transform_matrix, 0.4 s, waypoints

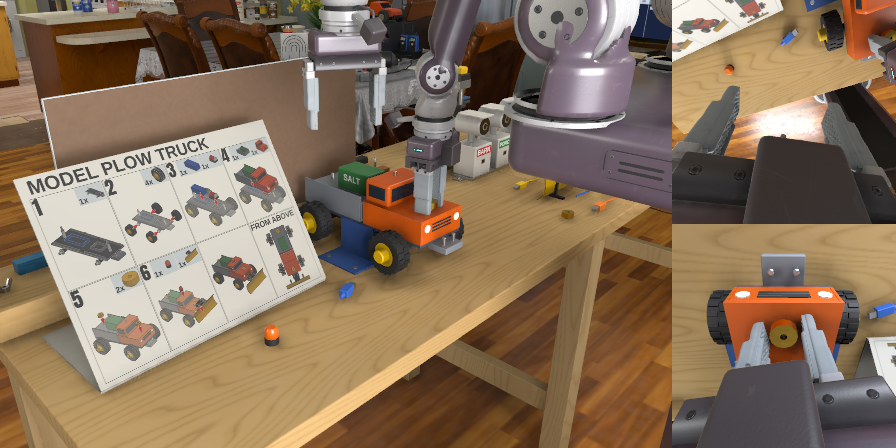R 350 51 929, 1 0 -100, -18 98 0, 35. L 375 232 1108, 1 0 -100, -50 -87 -1, 85. Base. Camera -259 852 1329, 66 -63 -40, -69 -72 -2
right matrix: -0.984 -0.177 0.009 0.350 -0.177 0.984 -0.002 0.051 -0.008 -0.004 -1.000 0.929; gripper: 0.035
left matrix: 0.867 -0.499 0.010 0.375 -0.499 -0.867 0.002 0.232 0.008 -0.006 -1.000 1.108; gripper: 0.085
base: 0.000 0.000 0.000

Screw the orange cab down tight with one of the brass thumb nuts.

right matrix: -0.984 -0.176 0.006 0.350 -0.176 0.984 -0.003 0.050 -0.005 -0.004 -1.000 0.929; gripper: 0.000
left matrix: 0.867 -0.499 0.010 0.375 -0.499 -0.867 0.003 0.232 0.007 -0.008 -1.000 1.108
